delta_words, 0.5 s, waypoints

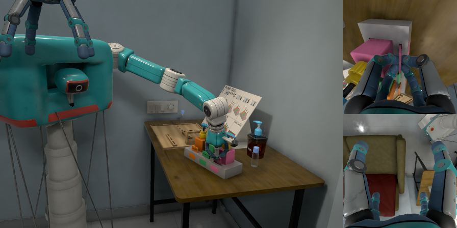R -193 6 410, 0 100 0, 54 0 84, 126, tips 0 -73 123, 72 0 123, 0 72 123, -72 0 123. L 192 394 871, 15 96 25, -15 27 -95, 5, tips 0 10 122, 9 0 121, 0 -9 121, -9 0 121. Base. Camera 1222, 1 26 97, 100 -3 0

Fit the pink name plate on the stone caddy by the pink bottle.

R right 0 L right 2 down 3 near 4 tipaway 0 close 5t500493496i487499493m498515491r516499490 B500500500
